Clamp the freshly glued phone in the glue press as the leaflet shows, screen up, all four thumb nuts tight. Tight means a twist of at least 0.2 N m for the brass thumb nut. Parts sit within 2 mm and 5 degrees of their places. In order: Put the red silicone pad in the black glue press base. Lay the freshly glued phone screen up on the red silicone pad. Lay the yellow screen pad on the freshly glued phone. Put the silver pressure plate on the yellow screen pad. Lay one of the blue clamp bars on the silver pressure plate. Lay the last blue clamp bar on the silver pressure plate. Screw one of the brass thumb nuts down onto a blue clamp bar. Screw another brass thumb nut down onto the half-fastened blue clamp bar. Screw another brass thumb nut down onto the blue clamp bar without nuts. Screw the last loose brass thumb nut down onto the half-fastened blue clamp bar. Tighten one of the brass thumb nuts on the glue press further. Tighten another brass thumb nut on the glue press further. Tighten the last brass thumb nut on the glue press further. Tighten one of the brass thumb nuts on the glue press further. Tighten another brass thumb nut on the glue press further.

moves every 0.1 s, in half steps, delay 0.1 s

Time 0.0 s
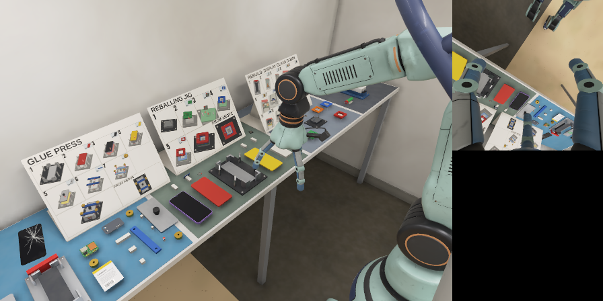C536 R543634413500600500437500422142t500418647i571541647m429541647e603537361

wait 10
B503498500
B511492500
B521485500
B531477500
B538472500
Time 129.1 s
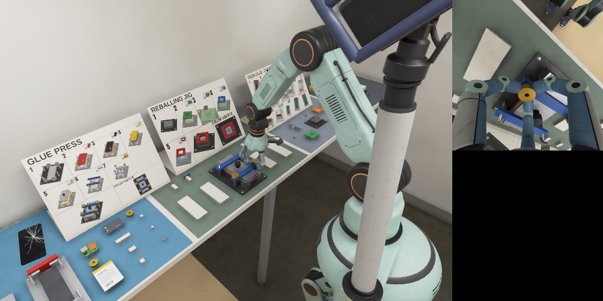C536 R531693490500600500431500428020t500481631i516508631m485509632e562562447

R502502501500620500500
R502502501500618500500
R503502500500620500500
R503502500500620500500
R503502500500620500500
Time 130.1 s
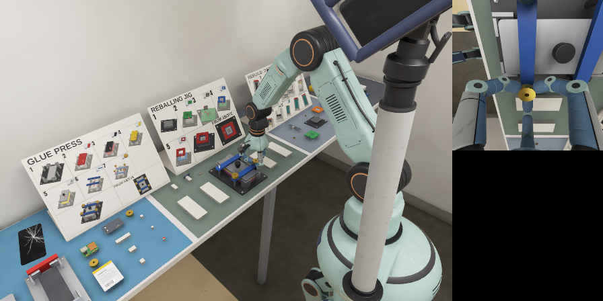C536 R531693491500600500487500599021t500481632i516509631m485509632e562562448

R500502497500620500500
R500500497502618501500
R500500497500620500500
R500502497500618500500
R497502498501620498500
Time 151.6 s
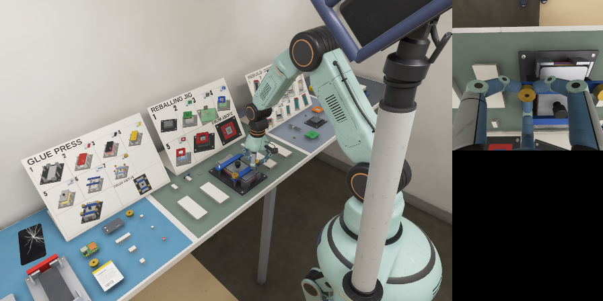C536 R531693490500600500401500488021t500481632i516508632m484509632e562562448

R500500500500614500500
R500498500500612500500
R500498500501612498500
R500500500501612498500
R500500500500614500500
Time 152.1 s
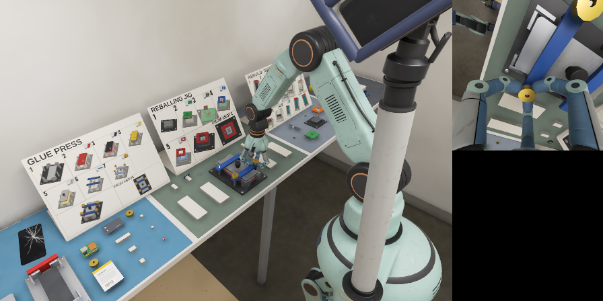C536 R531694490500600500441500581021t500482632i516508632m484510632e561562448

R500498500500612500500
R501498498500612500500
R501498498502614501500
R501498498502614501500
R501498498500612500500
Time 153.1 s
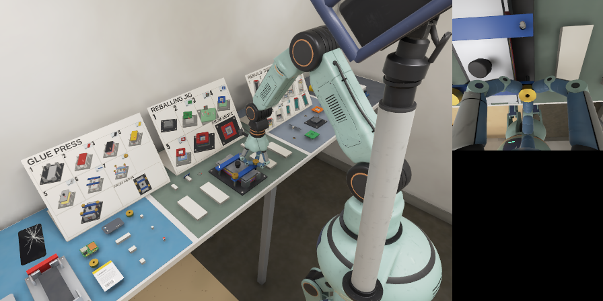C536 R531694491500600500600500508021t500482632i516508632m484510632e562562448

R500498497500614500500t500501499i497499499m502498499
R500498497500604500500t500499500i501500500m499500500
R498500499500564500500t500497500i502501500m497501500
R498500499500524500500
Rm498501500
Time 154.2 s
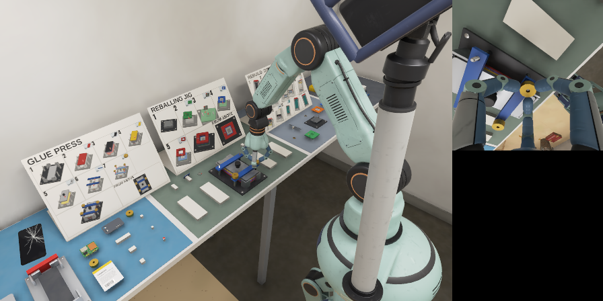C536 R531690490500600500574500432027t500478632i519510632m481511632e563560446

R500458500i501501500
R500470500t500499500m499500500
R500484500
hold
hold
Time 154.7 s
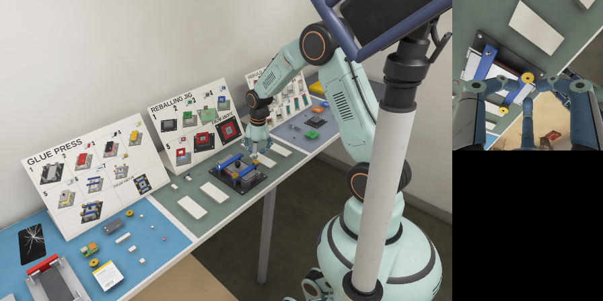C536 R531681490500600500574500432029t500478632i519511632m481511632e566556442

hold
B501504500
B503510500
B506516500
B508522500
R497500500 B510527500
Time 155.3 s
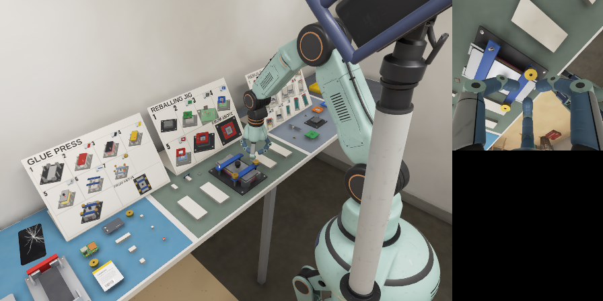C536 R528681488500600500574500432029t500477632i520511632m481511632e563556440

B511531500
B512533500
B512534500
B511533500
B511532500
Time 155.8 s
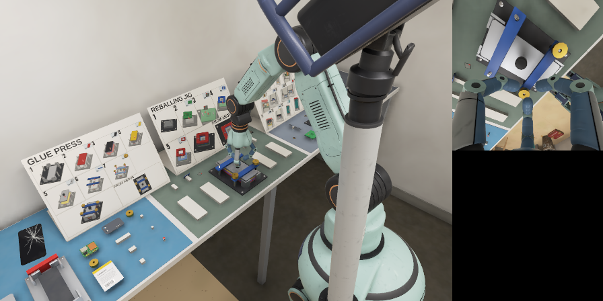C536 R512681479500600500574500432029t500477632i520511632m481511632e547556431

B510528500
B508523500
B506517500
B504511500
B502505500
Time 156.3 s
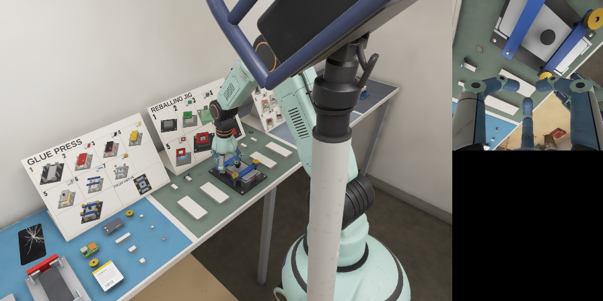C536 R500681471500600500574500432029t500477632i520511632m481511632e534556423

hold
hold
hold
hold
hold
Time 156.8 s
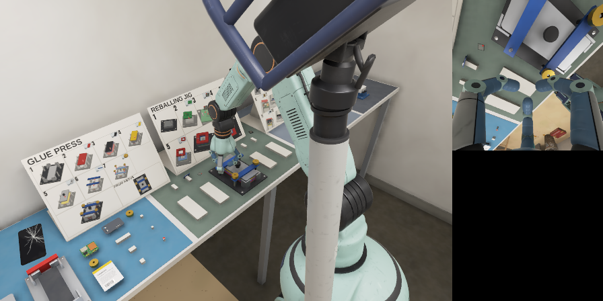C536 R499681471500600500574500432029t500477632i520511632m481511632e533556422

R475500490500478500500t500494500i506503500m494503500
R449500479500452500500
R421502467500426500500
R404502459500408500500
R392502456499400502500
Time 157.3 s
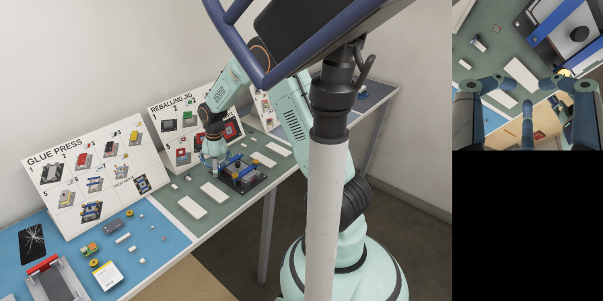C536 R489681466500600500592500460041t500472632i525514632m475514632e529557421

R387502455499396502500
R384502453499392502500
R385502451499392502500
R387502452499394502500
R386502454499394502500
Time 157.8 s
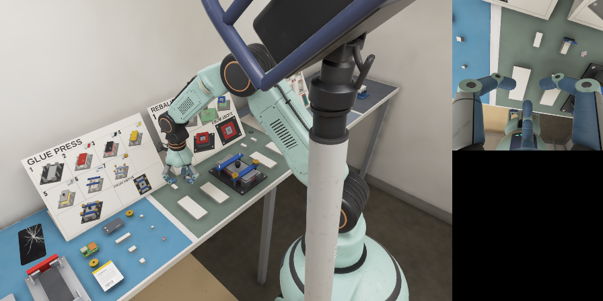C536 R458681453501600500584499555042t500471632i525514632m475514632e514564416

R388502454499394502500
R387504452499392502500
R387506452499392502500
R392512456499398502500
R413536464499418502500
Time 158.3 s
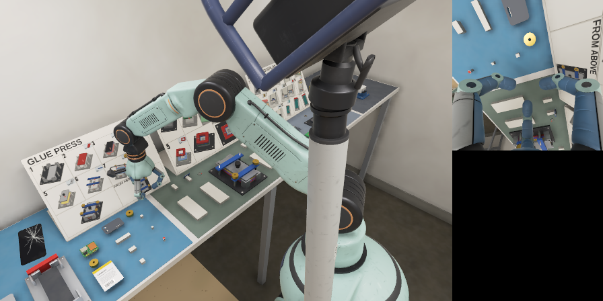C536 R427682440501600500497500600042t500471632i525514632m475514632e498579411

R440562475499442502500
R468564487500468503500
R490550498500490503500
R500528500
hold
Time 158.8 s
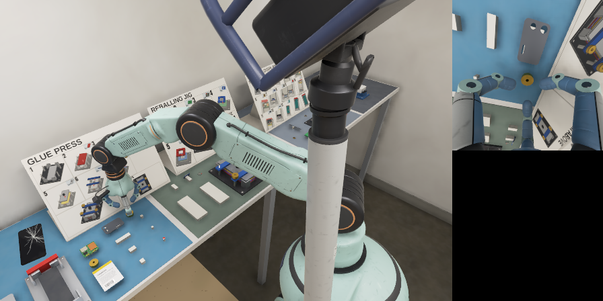C536 R413694434500600500452500588042t500471632i525514632m475514632e488596410

hold
R500500500500500500500
hold
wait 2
R502512504500494500500
R504524505500490500500
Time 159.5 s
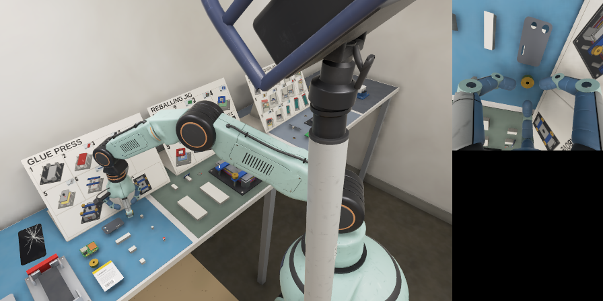C536 R413696434500600500452500588042t500471632i525514632m475514632e487596410

R502532504500490500500
R502534501
R502532501
R502526501
R500514500
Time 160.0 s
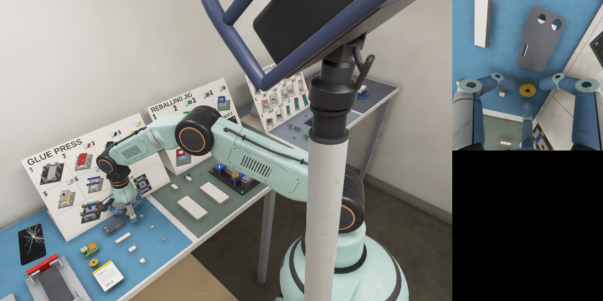C536 R414704434500600500447500585042t500471632i525514632m475514632e486600411

R500504500
R500500500
Rt500506500i496498500m504498500
hold
Rm504498500
Rt500503500i496498500m504498500
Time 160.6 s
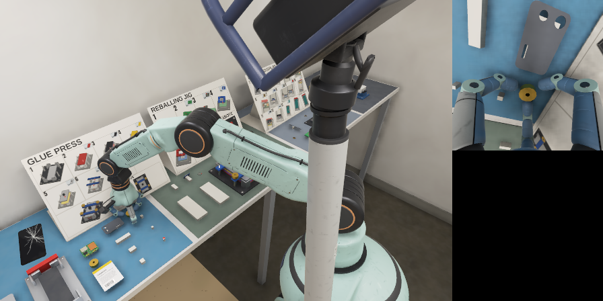C536 R414706434500600500447500585036t500476632i523513632m477513632e486601411

Ri496498500m504498500
Rt500502500m504498500
Rt500503500i496498500m504498500
Rt500503500i496498500m504498500
Rt500503500m504497500
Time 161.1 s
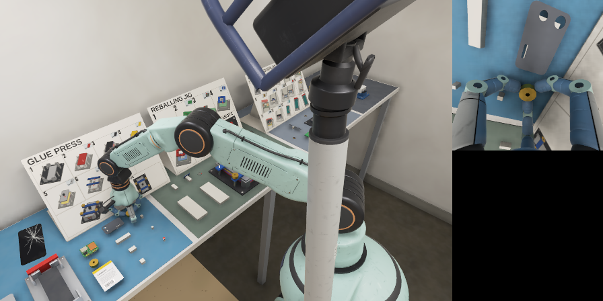C536 R414706434500600500447500585026t500479632i518510632m482510632e486601411

Rt500500499i499499499m501499499
Rt500502498i496497497m504497497
Rt500503497i494496496m506497495
Rm506497496
Rt500504498i494497497m506497497
hold
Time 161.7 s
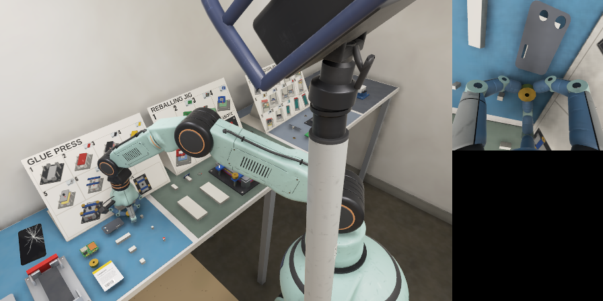C536 R414706434500600500447500585022t500480632i516509632m485509631e486601411

hold
hold
hold
R500476500
R500450500
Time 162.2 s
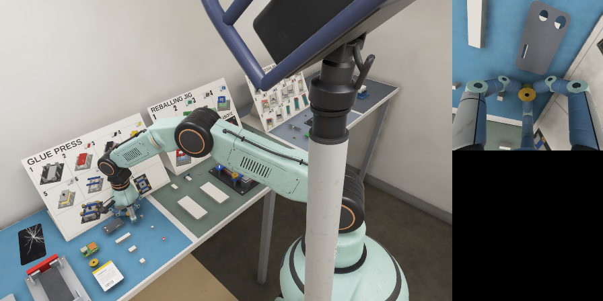C536 R414705434500600500447500585021t500481632i516509632m485509632e486601411

R502422501500498500500
R508406506500492500500
R539414525500468500500
R571436545498444499500
R594466558498428499500
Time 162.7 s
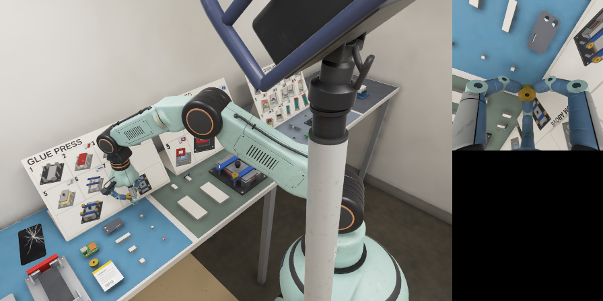C536 R419684438499600500434499575021t500481632i516509632m485509632e492587410

R603488565500418500500t500505498i493496496m506495496
R604498563501416498500t500506497i492495495m507495495
R604500563500418497500m508495495
R606500565500416497500
R606500565501416498500
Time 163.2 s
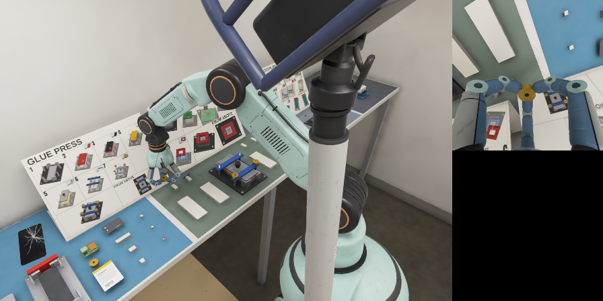C536 R447682456499600500400499508021t500481632i516509632m485508632e507572418

R606500565501416498500
R605498566500416497500
R607498567498416499500
R605500566500416500500
R600502560501420498500
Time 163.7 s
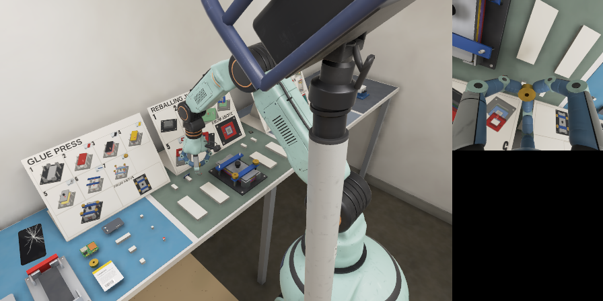C536 R476682474499600499424499435021t500481632i516509632m485509632e521565425

R590504553501428498500
R565512540501446498500
R540518526501466498500
R518514510501484498500
R503504502t500505497i494496496m506495496
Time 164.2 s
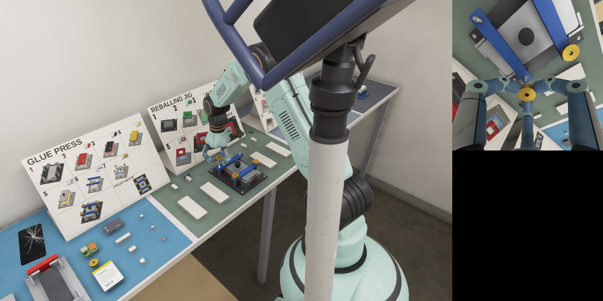C536 R494685485500600500465500406021t500481632i516509632m485509632e529564432

Rt500504498i495497497m504496498
hold
hold
hold
hold
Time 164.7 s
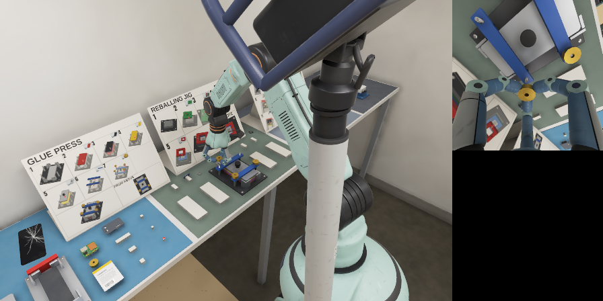C536 R494685485500600500465500406021t500480632i516509632m484508632e529565432

R499508502
R500516503
R500522503
R500522500500498500500
R500518500500492500500
R500512500500484500500
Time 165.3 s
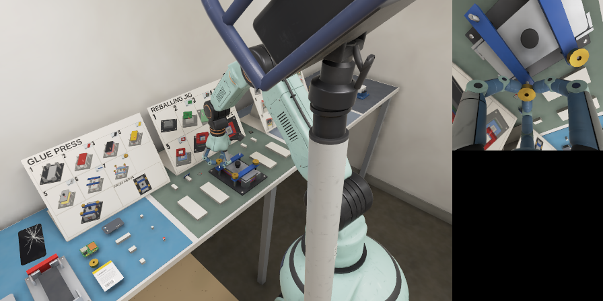C536 R494689486500600500466500406021t500480632i516509632m484508632e528567434

R500506500500474500500
R497502500500464500500
R498502499500460500500
R502502497499458502500i495496497m506496496
R504502498499458502500t500506497i495495497m507496495
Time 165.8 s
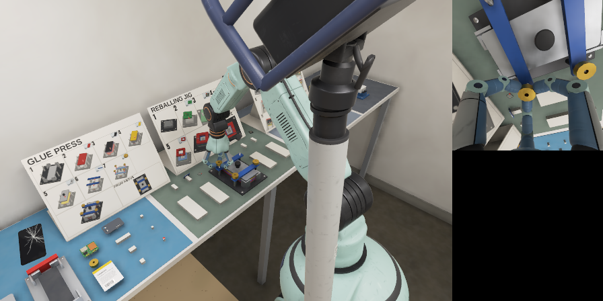C536 R494691486500600500492500400021t500480632i516509632m484508632e527568434

R503502502500460500500i494495496m508495494
R500500503500464500500i493495496
R500502500500468500500t500507496m507495495
R500506500500478500500m507495496
R500510500500486500500t500505498i495497498m504497498
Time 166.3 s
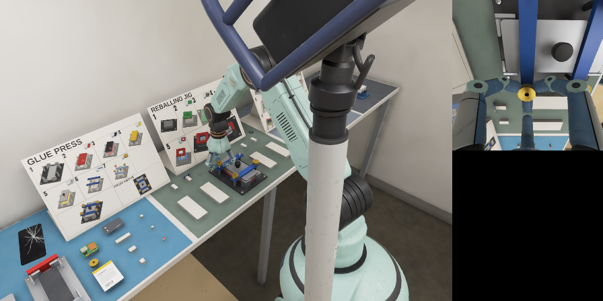C536 R494691486500600500528500404021t500480632i516508632m485508631e528568435

hold
R500502500i496496497m505496497
Rt500505497i495495496m506495496
Rt500504498i495496497m505496497
R500502500500508500500i495496497
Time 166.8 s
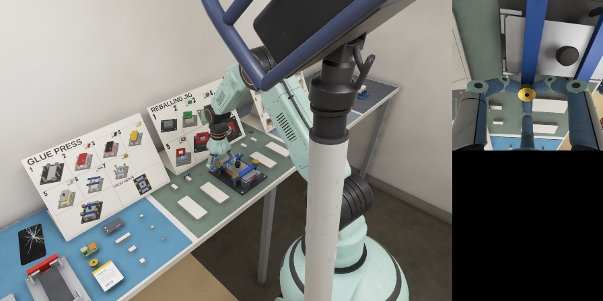C536 R494692486500600500534500406021t500481632i516509632m484508632e527569435

R500502500500550500500
R499502502500594500500t500505497i494496496m506495496
R499502502500616500500t500506497i493495496m507495495
R500502503500618500500i492495495m508494495
R500502503500620500500t500507496m508494494
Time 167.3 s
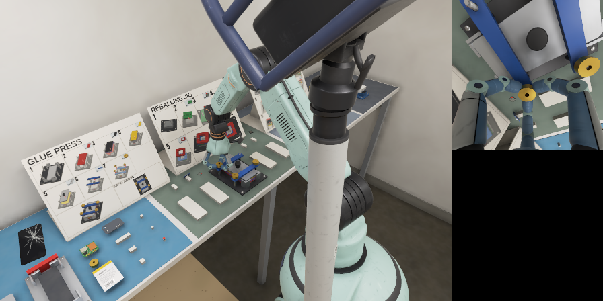C536 R494693486500600500465500406021t500481632i516508632m485509632e527569435

R502502501500618500500i492494495
R502500501500618500500m508493495
R502500501500620500500
R502500501500618500500
R502500501500620500500
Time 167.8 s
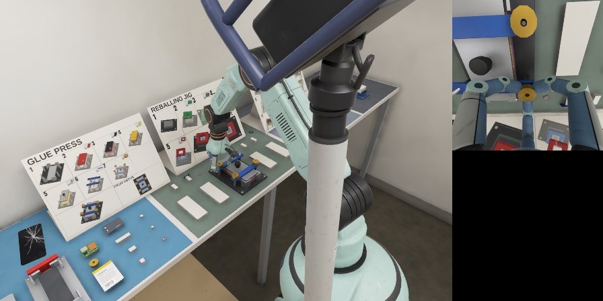C536 R494693486500600500400500491021t500481632i516508632m485509632e527569435

R501502498500620500500
R501500498500618500500
R501500498500620500500
R501500498500618500500
R501500498500618500500
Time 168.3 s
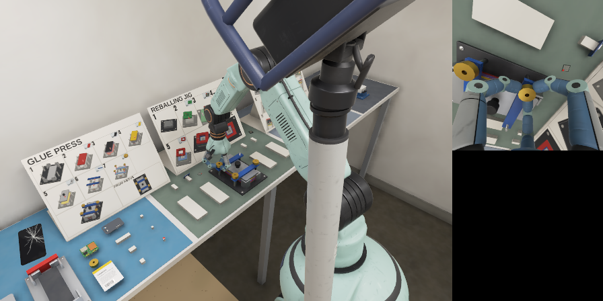C536 R494693486500600500449500586021t500481632i516508632m485509632e527569435

R501500498500620500500
R500500497500620500500
R498500499500620500500
R498500499500618500500
R498500499501618498500
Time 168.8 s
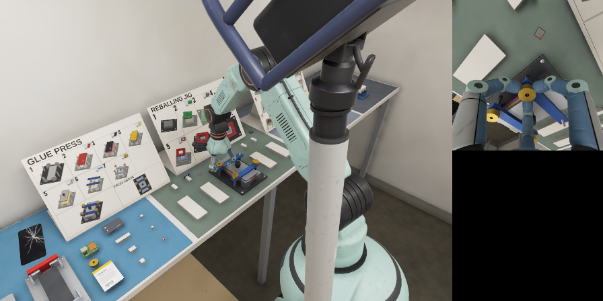C536 R494693486500600500555500583021t500481632i516508632m485509632e527569435

R498500499501620498500
R498500499502620501500
R497500500502620501500t500506497i491495494m507492494
R497500500500618500500t500505498i493496496m506494496
R497500500500618500500t500502499i498498499m502498499
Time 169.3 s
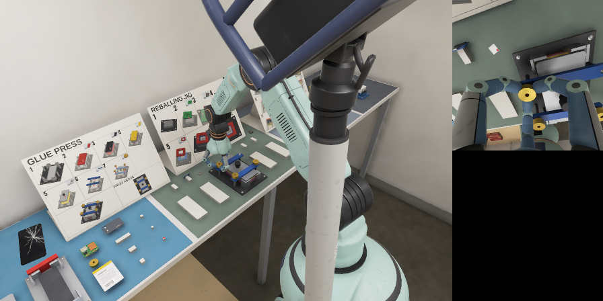C536 R494693486500600500599500487021t500481632i516509632m485509632e527569435

R499500502501612498500t500499500i501500500m499501500
R499500502501568498500t500497500i503501500m498502500
R499502502500526500500
hold
hold
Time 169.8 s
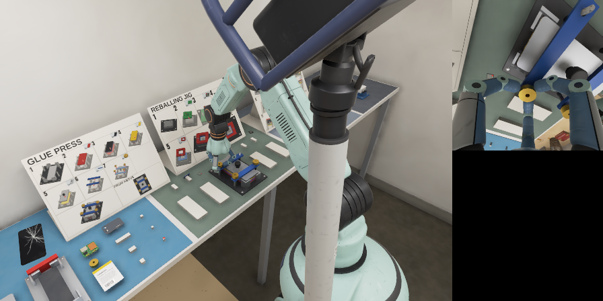C536 R494693486500600500571500429026t500478632i519510632m483511632e527569435

R500498500500448500500m500499500
R500498500500400500500
R500498500500382500500
R500500500500380500500
R500500500500382500500
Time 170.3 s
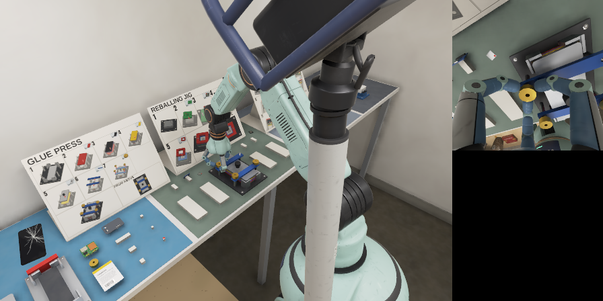C536 R494693486500600500600500492027t500478632i519510632m482511633e527569435

R500500500500382500500
R500498500498380499500m499501500
R500500500498380499500i500501500
R499500502499380502500
R500500500499380502500m499500500
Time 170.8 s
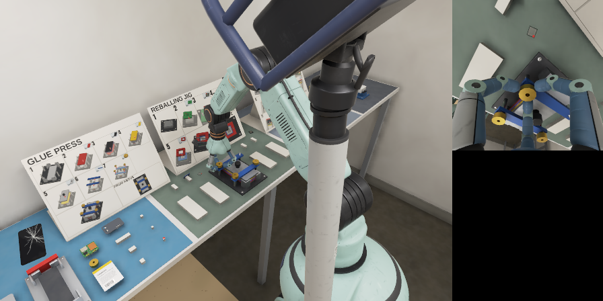C536 R494693486500600500550500586028t500478632i519510632m482511633e527569435

R500500500500380500500
R500500500500382500500
R500500500500384500500t500500501
R500500500500382500500
R500500500500380500500
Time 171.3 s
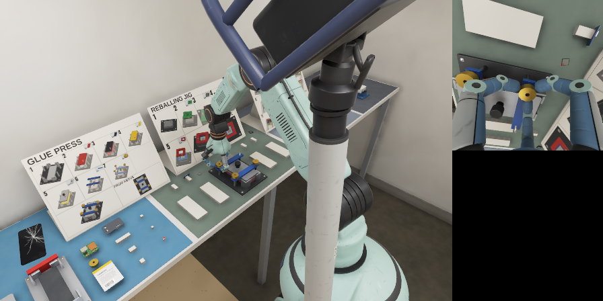C536 R494692486500600500445500583028t500478632i519511632m481511633e527569435

R500500500500380500500i500501501
R500500500498380499500
R500500500498382499500
R500500500500382500500
R500500500500380500500
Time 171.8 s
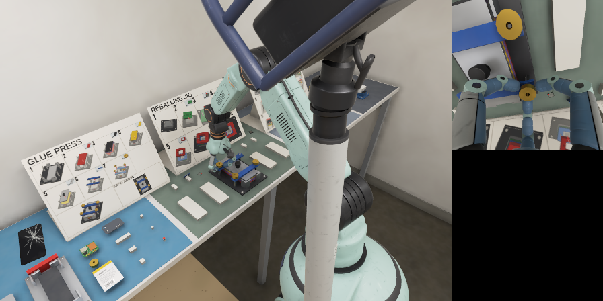C536 R494692486500600500401500485029t500478633i519512633m481511633e527569435

R500500500500382500500
R500500500500380500500
R500500500500382500500
R500500500500380500500
R500500500500380500500
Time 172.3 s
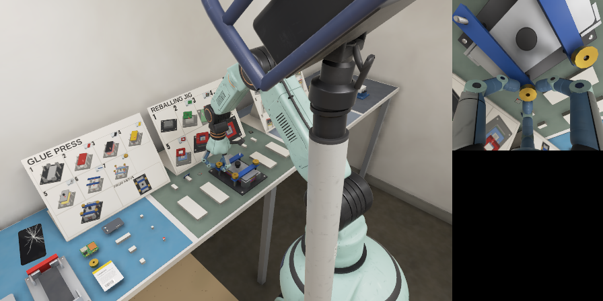C536 R494692486500600500470500405029t500478633i519512633m481511633e527569435

R500500500500398500500t500505500i495497500m504497500
R500500500500482500500
R500500500500570500500t500505500i495497500m504498500
R500500500500612500500t500500499i498498498m502499499
R500502500500620500500t500503497i494497495m505496496
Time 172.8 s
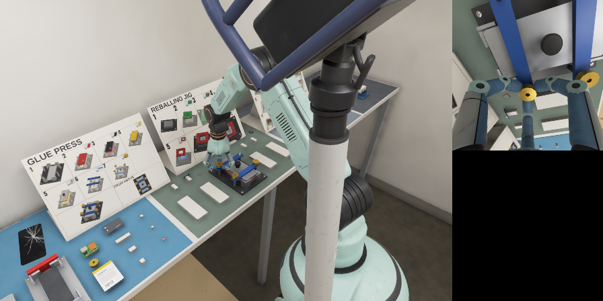C536 R494692486500600500487500401023t500481634i517510634m483510633e527569435

R500502500500620500500t500506495i490495492m509494493
R499500502500618500500i489495493m510493493
R499500502500618500500m509494494
R500500500500618500500
R500498500500618500500
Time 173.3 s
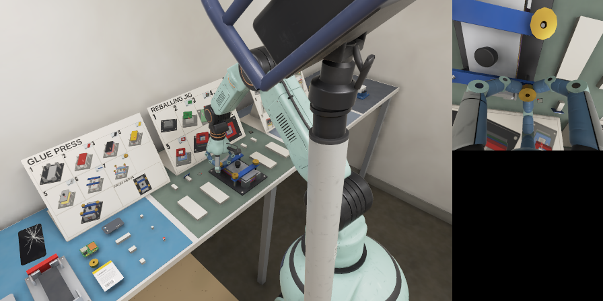C536 R494693486500600500405500469021t500482632i516509632m485510632e527569435

R500498500500618500500m508493495
R500498500500620500500
R500498500500620500500
R500500500500620500500
R500500500500618500500
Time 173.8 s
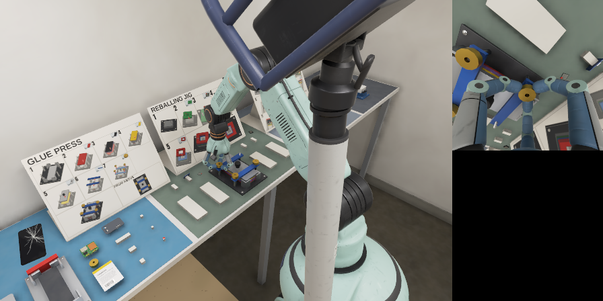C536 R494693486500600500431500572021t500481632i516509632m484509632e527569435

R500498500500618500500
R500498500500620500500
R500498500500620500500
R500498500500620500500
R500498500500618500500
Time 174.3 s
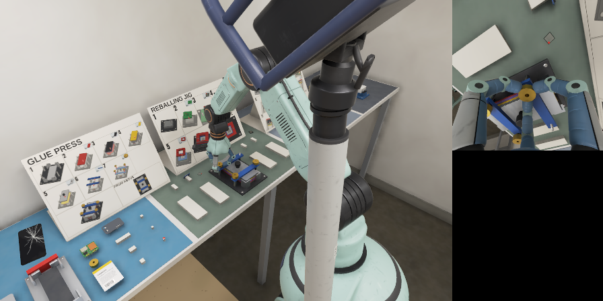C536 R494693486500600500535500594021t500481632i515509632m484509632e527569435

R498498499501620498500
R498498499501618498500i491496495m508493493
R498498499502620501500
R498498499502620501500
R498498499500620500500t500505497i493497496m507495495
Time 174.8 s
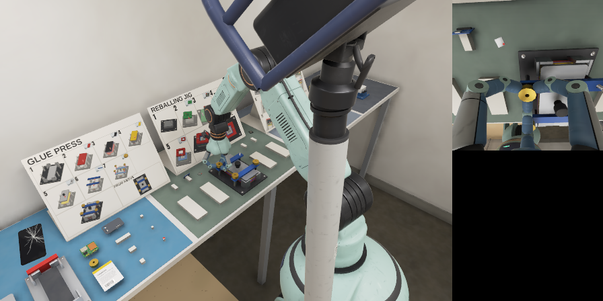C536 R494693486500600500600500509021t500482632i515509632m484509632e527569435

R498498499500620500500t500502499i497499499m502498499
R497498500501610498500t500499500i501500500m499500500
R500498500501568498500t500497500i502501500m497501500
R500500500500524500500t500497500
hold
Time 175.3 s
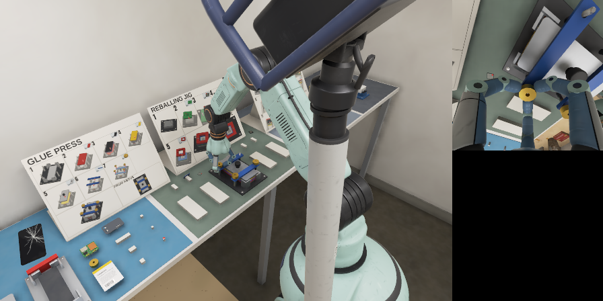C536 R494693486500600500571500430025t500480632i518510633m482510632e527569435

hold
R500500500500450500500
R498500499500400500500
R498500499500382500500
R500500500500382500500
